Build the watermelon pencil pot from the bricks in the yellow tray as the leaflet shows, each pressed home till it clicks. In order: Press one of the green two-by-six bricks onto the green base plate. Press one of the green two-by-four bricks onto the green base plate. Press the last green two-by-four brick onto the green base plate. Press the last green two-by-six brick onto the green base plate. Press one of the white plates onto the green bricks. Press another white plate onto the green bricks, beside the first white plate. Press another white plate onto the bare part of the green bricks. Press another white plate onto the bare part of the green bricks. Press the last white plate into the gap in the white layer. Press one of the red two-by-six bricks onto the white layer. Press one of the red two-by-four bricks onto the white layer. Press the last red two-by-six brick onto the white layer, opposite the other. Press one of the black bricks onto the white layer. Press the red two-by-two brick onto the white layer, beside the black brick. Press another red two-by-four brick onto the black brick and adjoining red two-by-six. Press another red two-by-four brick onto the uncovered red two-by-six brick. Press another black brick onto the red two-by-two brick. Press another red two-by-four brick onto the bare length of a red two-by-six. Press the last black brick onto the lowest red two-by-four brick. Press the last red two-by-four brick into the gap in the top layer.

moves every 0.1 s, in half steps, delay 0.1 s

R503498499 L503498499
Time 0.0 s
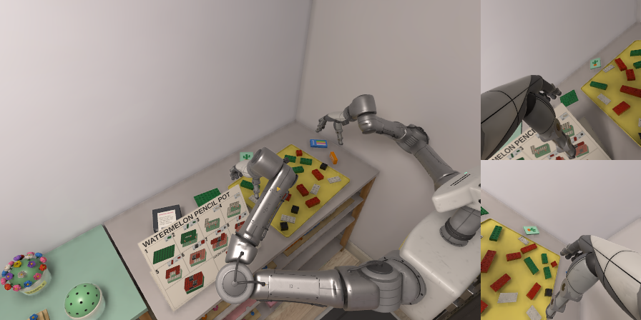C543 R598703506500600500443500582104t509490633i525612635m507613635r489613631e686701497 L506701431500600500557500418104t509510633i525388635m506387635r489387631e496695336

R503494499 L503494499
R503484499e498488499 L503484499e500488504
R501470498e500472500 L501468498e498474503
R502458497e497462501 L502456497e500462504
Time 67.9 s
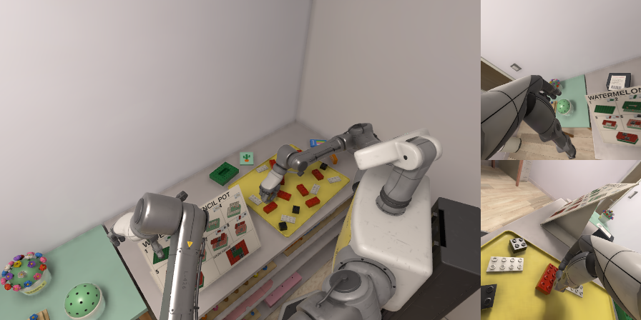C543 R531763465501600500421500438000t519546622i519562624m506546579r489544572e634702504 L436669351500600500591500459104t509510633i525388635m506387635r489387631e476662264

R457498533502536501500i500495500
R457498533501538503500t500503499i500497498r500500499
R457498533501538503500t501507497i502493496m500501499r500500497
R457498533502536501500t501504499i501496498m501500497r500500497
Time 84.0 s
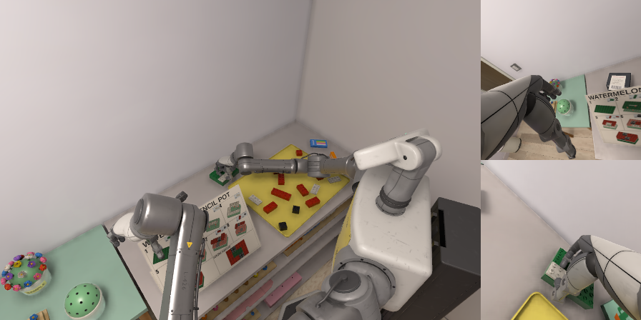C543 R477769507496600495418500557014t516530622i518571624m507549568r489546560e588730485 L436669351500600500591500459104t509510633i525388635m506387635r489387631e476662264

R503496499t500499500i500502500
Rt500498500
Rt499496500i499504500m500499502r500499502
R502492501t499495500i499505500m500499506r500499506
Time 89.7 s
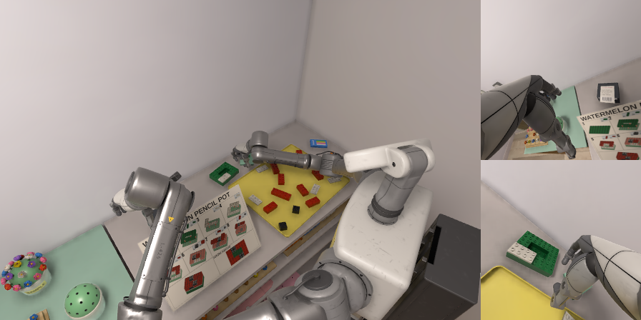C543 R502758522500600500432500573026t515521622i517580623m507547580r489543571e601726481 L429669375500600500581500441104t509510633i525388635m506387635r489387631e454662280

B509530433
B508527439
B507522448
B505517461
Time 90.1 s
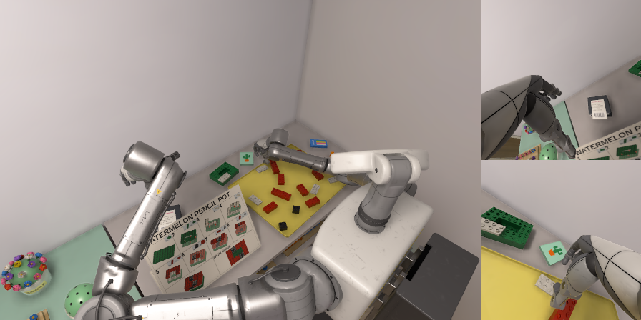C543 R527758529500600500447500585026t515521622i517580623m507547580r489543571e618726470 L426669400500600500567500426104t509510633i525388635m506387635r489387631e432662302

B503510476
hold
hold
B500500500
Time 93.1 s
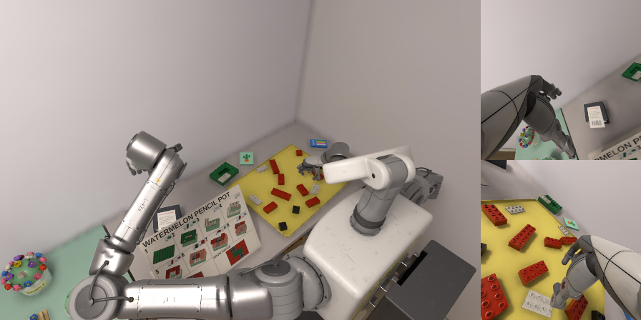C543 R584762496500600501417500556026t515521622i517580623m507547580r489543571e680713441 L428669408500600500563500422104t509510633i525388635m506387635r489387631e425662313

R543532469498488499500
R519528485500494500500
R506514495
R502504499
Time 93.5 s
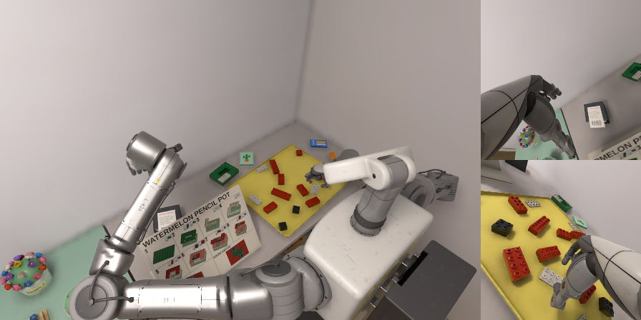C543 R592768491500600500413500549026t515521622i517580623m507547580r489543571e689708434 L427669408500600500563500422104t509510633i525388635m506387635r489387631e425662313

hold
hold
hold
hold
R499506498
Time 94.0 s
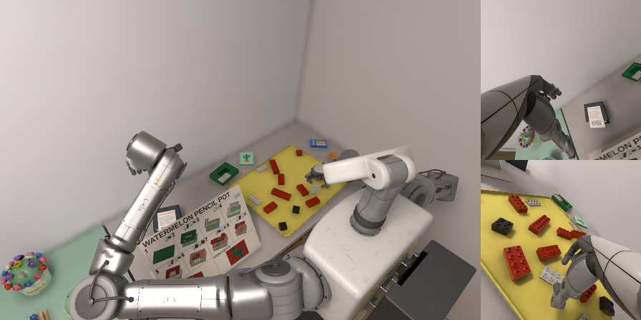C543 R592768491500600500413500549026t515521622i517580623m507547580r489543571e689708434 L427669408500600500563500422104t509510633i525388635m506387635r489387631e425662313

R499514498
R498522499
R498526499500498500500t500502500i500499500
R499524498t501506500i501495500
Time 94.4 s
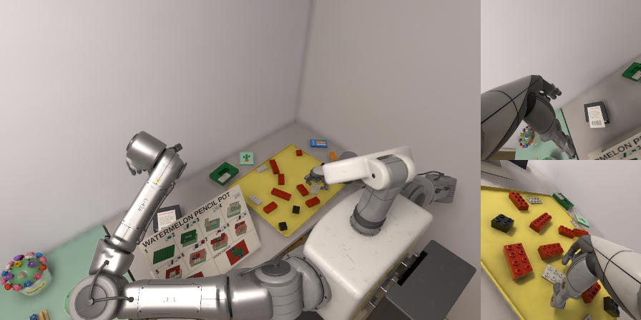C543 R591772491500600500413500549026t515521622i517580623m507547580r489543571e688710433 L427669408500600500563500422104t509510633i525388635m506387635r489387631e425662313

R499516498
R501508498t501505500i501495500
Rt501505500i500496500
Ri500496500
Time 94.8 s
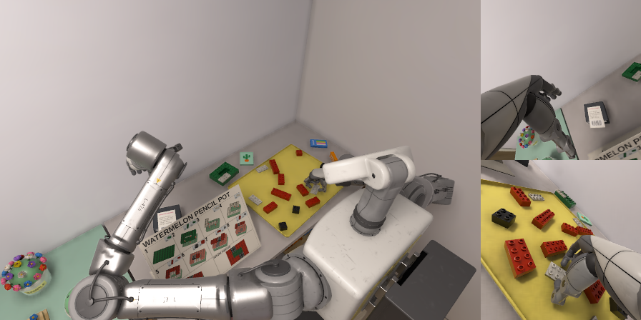C543 R591776491500600500412500548017t516527622i518575623m507547580r489543571e687713433 L427669408500600500563500422104t509510633i525388635m506387635r489387631e425662313

Rt501505500i500496500
Rt501505500i501496500
R500496500t500501500i500499500
R500486500t500504498i500496498m500500499r500500499
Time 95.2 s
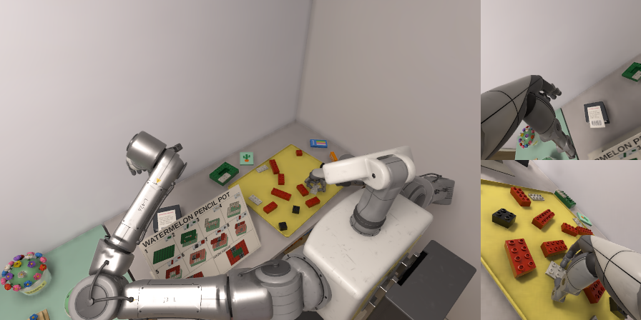C543 R591775491500600500412500548012t516531623i518571624m507547580r489543571e687713433 L427669408500600500563500422104t509510633i525388635m506387635r489387631e425662313

R498472499t500505498m500500497r500500497
R487452502t501507498i501493498m500500496
R469440505500502500500t501508498r500500497
R439452515500504500500t501509498i502492498m500500497r500500497
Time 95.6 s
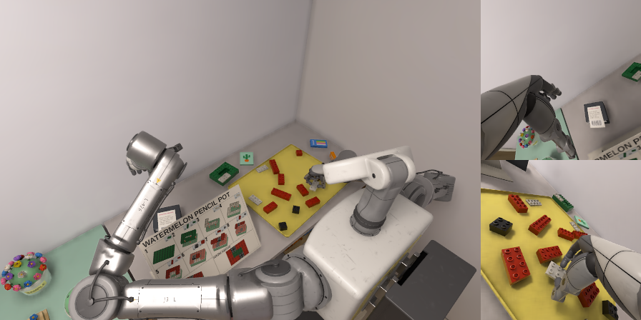C543 R589768492500600500412500548012t516531622i518572624m507547576r489543568e687710435 L428669408500600500563500422104t509510633i525388635m506387635r489387631e425662313

R412474524500504500500t501509498i502491497m500500497r500500497
R398488526500504500500t501510497i502490496m500500497r500500497
R398492526500506500500t501511497i501488495m500500497r500501497
R398494526500506500500
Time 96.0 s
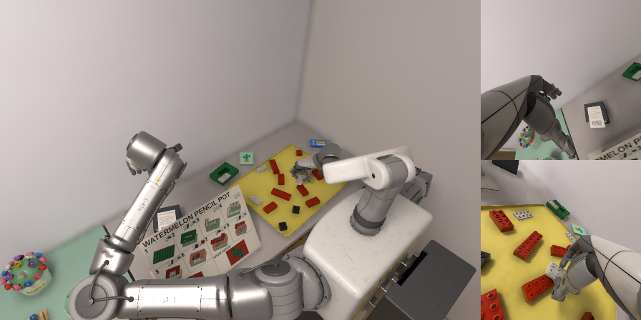C543 R569763497500600500414501551012t516531623i518572624m507547573r489543564e674716446 L427669408500600500563500422104t509510633i525388635m506387635r489387631e425662313

R399494524501504502500t501511497m500500497r500501498
R399494524501504502500
R398494526502506501500t501511496m500501498r500501498
R400494527502506501500
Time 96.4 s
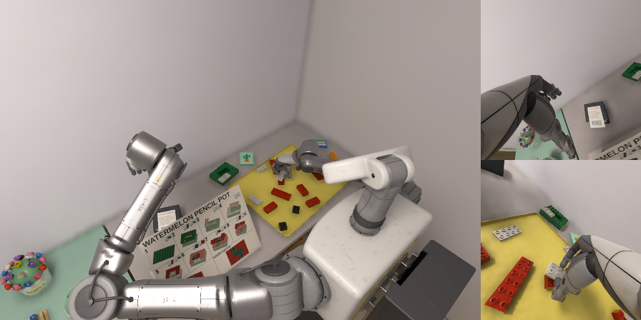C543 R547762503500600499416501555012t516531623i518571624m507547570r489545562e652724456 L427669408500600500563500422104t509510633i525388635m506387635r489387631e425662313

R400494527502506501500
R398494526t501511497m500501499r500501499
R398494526501504502500
R400496527501506502500
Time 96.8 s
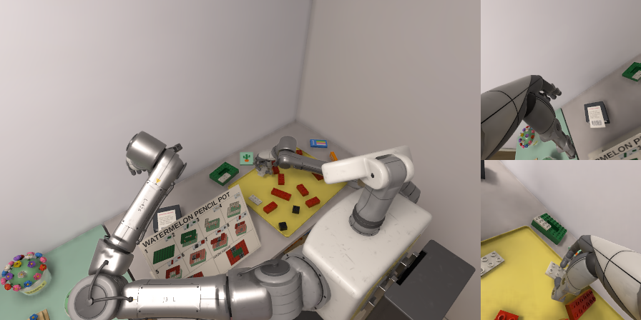C543 R524761510501600499418501558013t516531623i518571624m507548568r489546560e628727463 L427669408500600500563500422104t509510633i525388635m506387635r489387631e425662313

R400496527502506501500
R400496527502506501500
R403498525501506502500
R412506524
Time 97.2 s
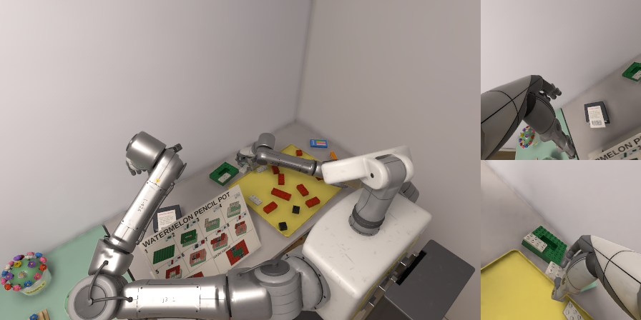C543 R501761516501600499421501561013t516531623i518571624m507549568r489546560e604724466 L427669408500600500563500422104t509510633i525388635m506387635r489387631e425662313

R425514521502504501500
R454522513
R481524507
R499516502
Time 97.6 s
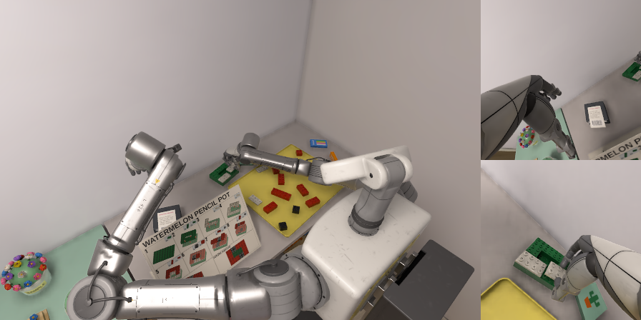C543 R487764519501600499422501563013t516531623i518571624m507549568r489546560e586720465 L427669408500600500563500422104t509510633i525388635m506387635r489387631e425662313

hold
hold
hold
hold
hold
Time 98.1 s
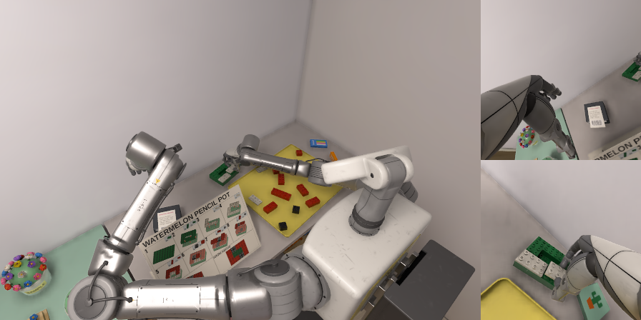C543 R487766520500600500422501563013t516531623i518571624m507549568r489546560e585720464 L427669408500600500563500422104t509510633i525388635m506387635r489387631e425662312

hold
R504498501
hold
R504496499
hold
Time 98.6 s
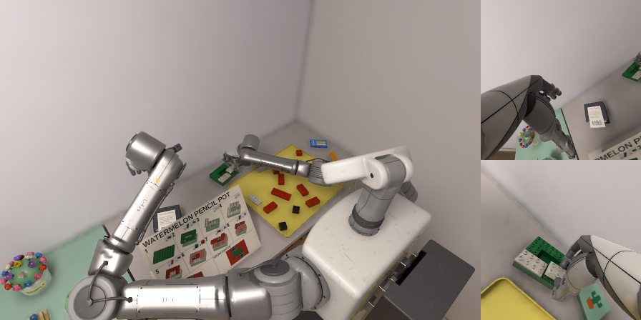C543 R487766520500600500422500563013t516531623i518571624m507549568r489546560e585720464 L427669408500600500563500422104t509510633i525388635m506387635r489387631e425662312

hold
R507502498496502505500
R511506499495502511500
R509506498
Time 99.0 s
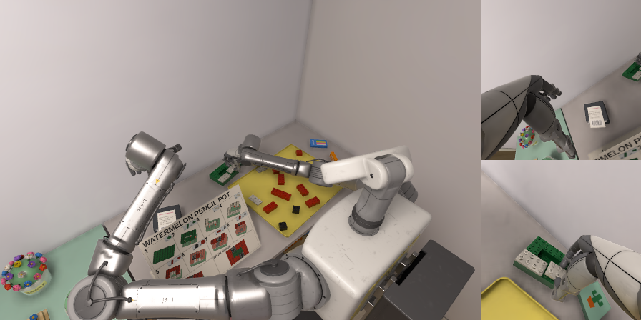C543 R488766520498600498423500564013t516531623i518571624m507549568r489546560e586721464 L427669408500600500563500422104t509510633i525388635m506387635r489387631e425662312

R505506497
R501508498t501511496
R501508498
R501504498
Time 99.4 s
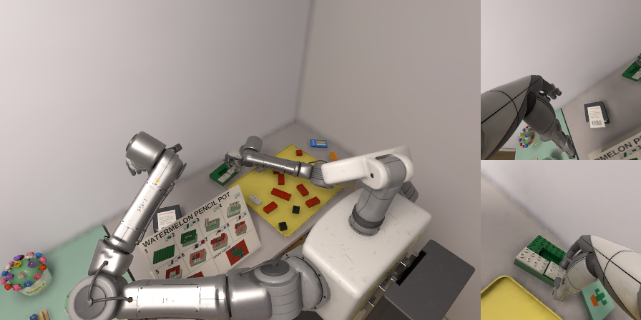C543 R488768520496600497423498564013t516531623i518571624m507549568r489546560e588723463 L427669408500600500563500422104t509510633i525388635m506387635r489387631e425662312

R501502496499500502500
hold
Rt501511497
hold
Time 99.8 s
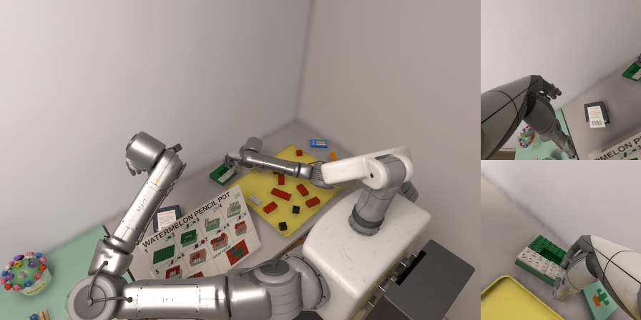C543 R488769519495600497423498564013t516531623i518571624m507549568r489546560e588723463 L427669408500600500563500422104t509510633i525388635m506387635r489387631e425662312

Rt501511497
Rt501511496
Rt501511496
Rt501511496
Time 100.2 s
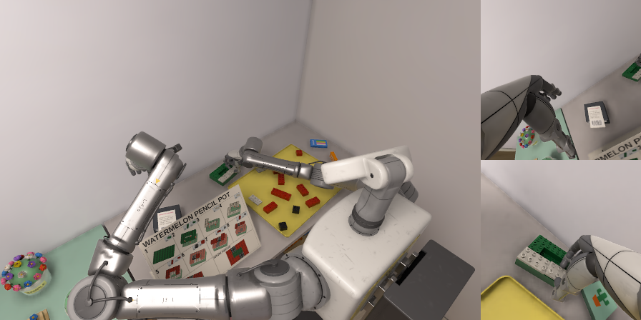C543 R488769519495600497423498564013t516531623i518571624m507549568r489546560e588723463 L427669408500600500563500422104t509510633i525388635m506387635r489387631e425662312

Rt501511497
Rt501511497
Rt501511497
R502500499t501511496
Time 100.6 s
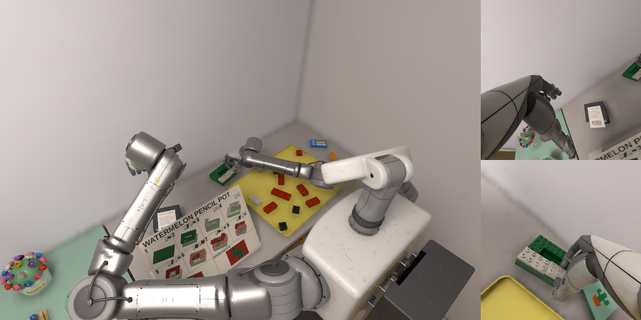C543 R488769519495600497423498564013t516531623i518571624m507549568r489546560e588723463 L427669408500600500563500422104t509510633i525388635m506387635r489387631e425662312

R502502499t501511496
R502504499t501509498i502491497
R502502499t500503499i500497499
R502500499t500500501i500501500
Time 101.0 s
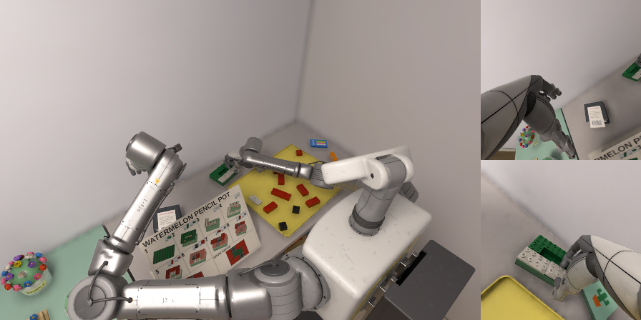C543 R488769519495600497423498564013t516531623i518572624m507549568r489546560e588723462 L427669408500600500563500422104t509510633i525388635m506387635r489387631e425662312

R502498499t500499500
R502496499t500498500i500501500
Ri500502500
Rt499496500i499504500m500499504r500499504
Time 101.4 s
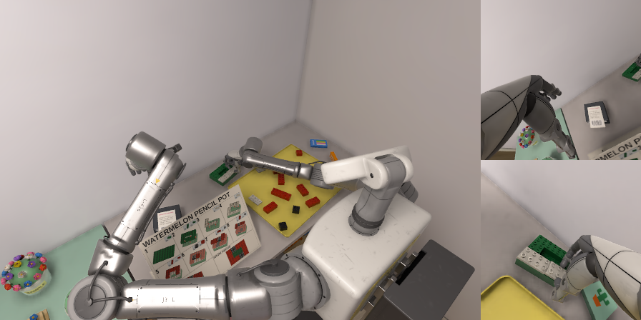C543 R488769519495600497423498564015t516530623i518572624m507549568r489546560e588723463 L427669408500600500563500422104t509510633i525388635m506387635r489387631e425662313

R502492499t499494500i499505500m500498507r500499506
R502488499t500503500i500497500m500499511r500498510
R502486499t501506500i501494500r500498508
R502486501501500498500
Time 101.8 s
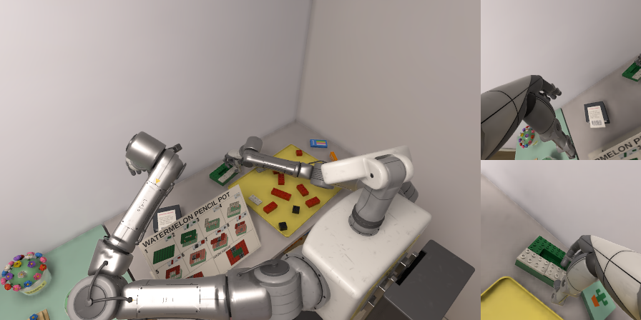C543 R488768519495600497423498564016t516528623i517574624m507547578r489544569e588723463 L427669408500600500563500422104t509510633i525388635m506387635r489387631e425662312

R502490507504500495500t501506500i501494500
R503496511505500491500t501506500i500495500
R502498507504500493500t501506500i500495500
Rt501506500i501494500
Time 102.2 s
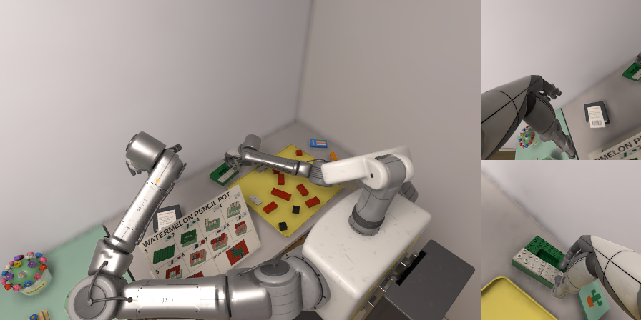C543 R488766521500600499423500564005t517536623i518567624m507547580r489543572e586721464 L427669408500600500563500422104t509510633i525388635m506387635r489387631e425662312

Rt501506500i501494500
R504498499t501506500i501494500
R504502499t501506500i500494500
R502508499i501494499
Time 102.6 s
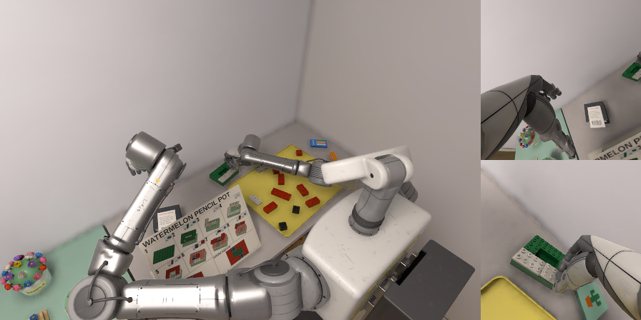C543 R488766521500600500423500564000t518543623i519560624m507547580r489543572e586721464 L427669408500600500563500422104t509510633i525388635m506387635r489387631e425662312

R502514499t501504498i501496498r500500499
R502520499t501504498i501496498m500500498r500500497
R502524499m500500497
R503528497t501508498i501494498m500500496r500500497
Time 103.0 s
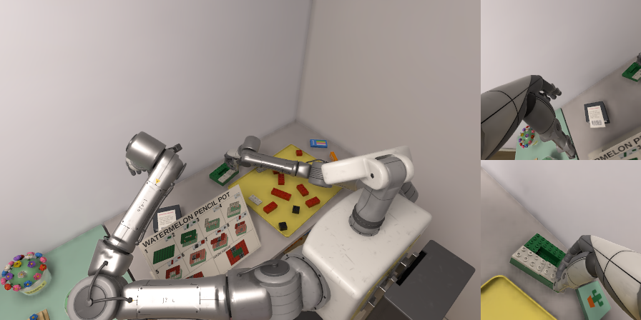C543 R488768521500600501423499564000t519545622i520557623m507547579r489543570e586721463 L427669408500600500563500422104t509510633i525388635m506387635r489387631e425662312

R503532497t501507498m500500497r500501497
R503532497m500500497
R503534497t501508498m500500497r500501498
R503536497t501507499i501495499
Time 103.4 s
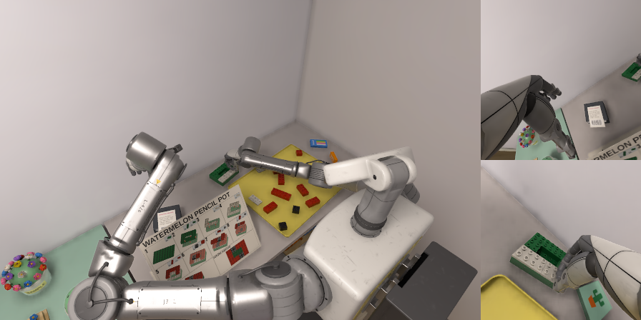C543 R488769521499600501423499564000t519545621i520556622m507548574r489544566e585721463 L428668407500600500563500422104t509510633i525388635m506387635r489387631e425662313

Rt501507499i500495499
hold
R505536497
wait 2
R505520497t500506499i500497500m499500501
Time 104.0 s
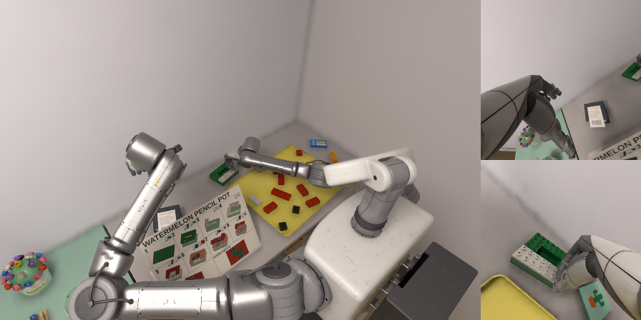C543 R488769521499600501423499564000t519545621i520556622m507547573r489545565e585721463 L427669407500600500563500422104t509510633i525388635m506387635r489387631e425662313

R505504497t500502501i500500501m499500502r500499503
R503496497t499494501i499507502r500499505
R505486497t498489500i498512501m500500502r500499505
R507476496t498486500i498516501m500500502r500500503
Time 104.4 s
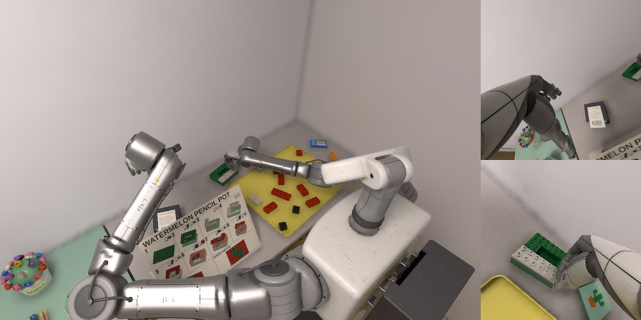C543 R488769521500600500423500564000t518542622i519559623m507547575r489543569e585722463 L427669408500600500563500422104t509510633i525388635m506387635r489387631e425662313

R514468496500502500500t498487500i498514500m500500502
R543468494500506500500t498488500i499511500m500500502e538500511
R575472493500510500500t498490500i499508500m500500504
R599484490498512499500t499494500
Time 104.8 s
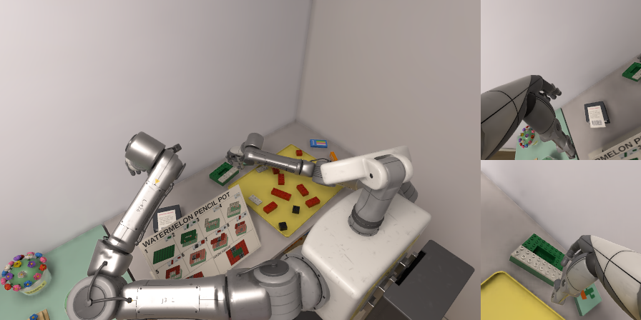C543 R494763520500600501425500566021t516525622i517577623m507547577r489544571e590721465 L427669408500600500563500422104t509510633i525388635m506387635r489387631e425662312

R610494489498514499500
R614500490500514500500
R614502488498514499500
R612502488498514499500
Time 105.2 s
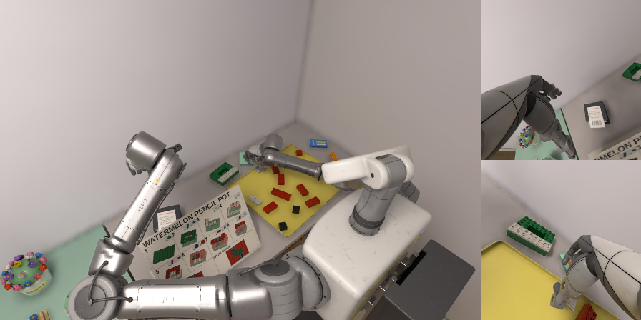C543 R517761518500600501432499573026t515521622i517580624m507547580r489544571e611727463 L427669408500600500563500422104t509510633i525388635m506387635r489387631e425662312

R612502488498514499500
R614502490498514499500
R614502490499516498500
R612502488499516498500e590496472
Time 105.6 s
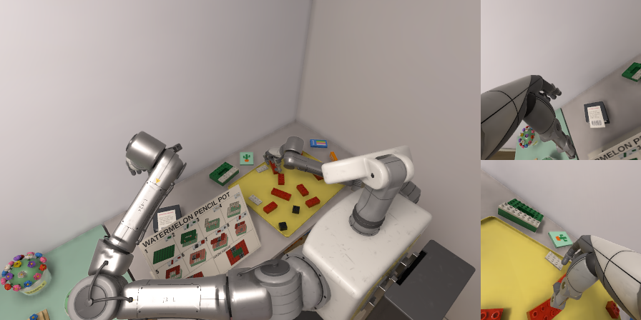C543 R542761516499600500440499580026t515521622i517580624m507547580r489544571e633730458 L427669408500600500563500422104t509510633i525388635m506387635r489387631e425662313

R612502488498514499500
R612502488500514500500
R614502488501514498500
R612502490499514498500
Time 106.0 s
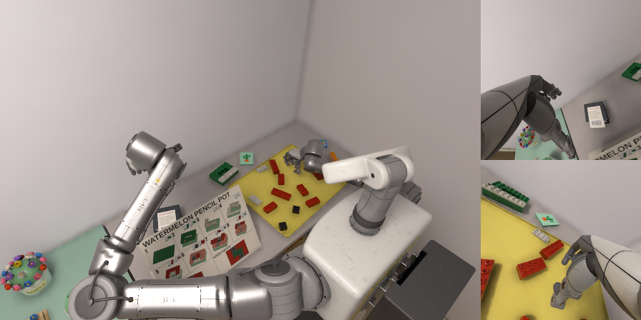C543 R566762513499600501450499586026t515521622i517580624m507547580r489544571e653729450 L427669408500600500563500422104t509510633i525388635m506387635r489387631e425662313

R612500490498514499500
R612500488500516500500
R610500487501516498500
R610502487499514498500
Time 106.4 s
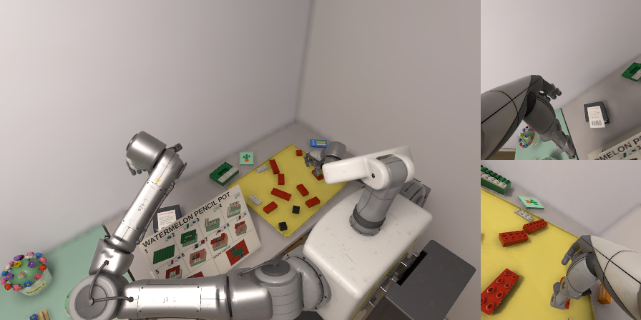C543 R591762511499600500460499592026t515521622i517580624m507547580r489544571e672725439 L427669408500600500563500422104t509510633i525388635m506387635r489387631e425662313

R608502488498514499500
R602510489500514500500
R588518491501512498500
R556524494
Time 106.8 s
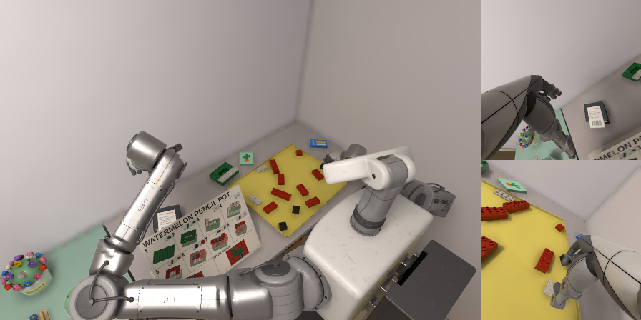C543 R613764509499600500470500595026t515521622i517580624m507547580r489544571e686720426 L428669408500600500563500422104t509510633i525388635m506387635r489387631e425662313

R525524495501504498500
R507516498
hold
hold
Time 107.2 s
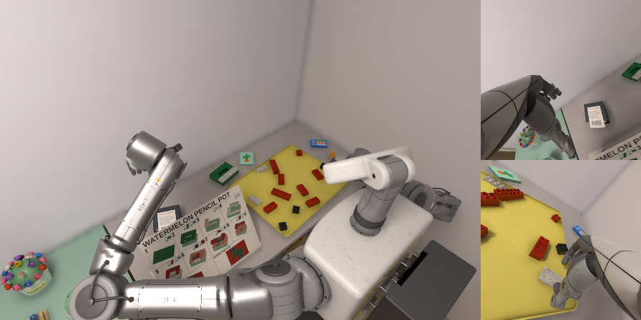C543 R619768508500600500472500596026t515521622i517580624m507547580r489544571e688721420 L427669408500600500563500422104t509510633i525388635m506387635r489387631e425662313

hold
hold
hold
R501498498
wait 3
R499498498
hold
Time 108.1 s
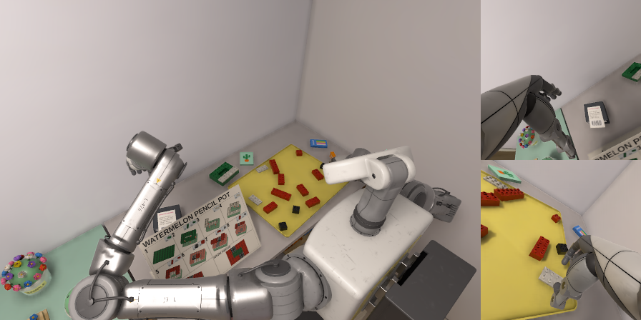C543 R619768508500600500472500596026t515521622i517580624m507547580r489544571e688721420 L427669408500600500563500422104t509510633i525388635m506387635r489387631e425662313

R499498498
hold
hold
R501506498
R499516498500498500500
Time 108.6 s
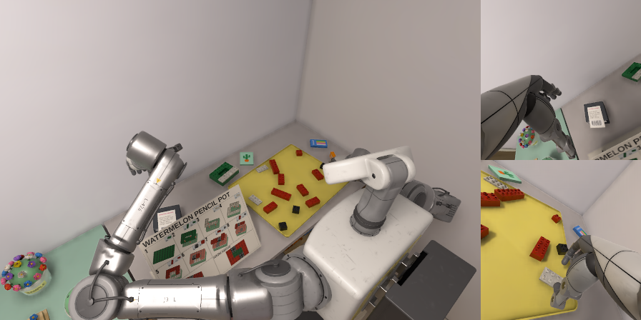C543 R618768508500600500472500596026t515521622i517580624m507547580r489544571e688721420 L427669408500600500563500422104t509510633i525388635m506387635r489387631e425662313

R499524498
R501526498t500502500i500498500
R501524498t501505500i501495500
R501518498
